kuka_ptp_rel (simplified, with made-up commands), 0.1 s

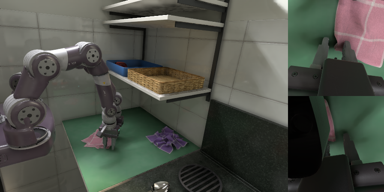R joints -12 26 41 99 20 13 -57, 390 -104 860, 2 8 -100, 76 -65 -3, 32. L joints -27 45 27 75 6 37 -108, 447 -23 861, -8 -2 -100, -75 65 5, 32. Torso joints 739. Base. Camera 100 -836 1415, 53 79 -33, 84 -54 6

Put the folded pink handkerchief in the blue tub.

R: PTP_REL {A1 0.78, A2 0.22, A3 -0.16, A4 -0.46, A5 -0.26, A6 0.45, A7 -0.51}
L: PTP_REL {A1 0.03, A2 0.49, A3 -0.23, A4 -0.67, A5 0.55, A6 -0.06, A7 -0.60}
